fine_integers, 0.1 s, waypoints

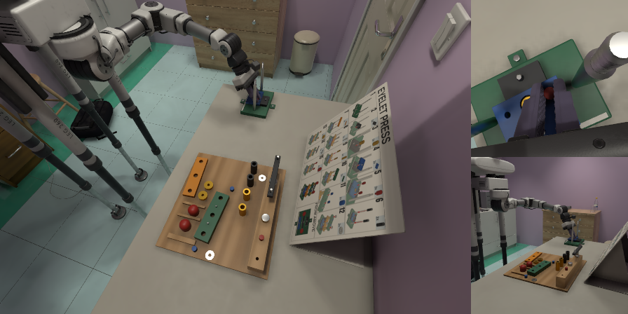R 723 223 54, 49 -15 -86, -29 -96 0, 12. Base. Camera 851 -489 639, -19 56 -81, 97 26 -5
72319,22315,5369,29206,-4274,8094,1156,0,0,0

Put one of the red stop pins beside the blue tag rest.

72335,22320,5439,29209,-4275,8091,1856,31,-8,0
